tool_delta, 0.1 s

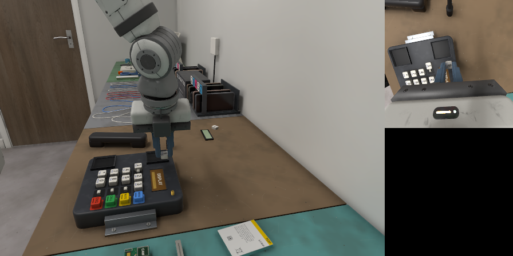R -63 261 473, -2 96 27, 99 -1 12, 15. Base. Camera 339, 0 40 92, 100 0 0

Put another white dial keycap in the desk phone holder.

R461451492502499496495 B500500500
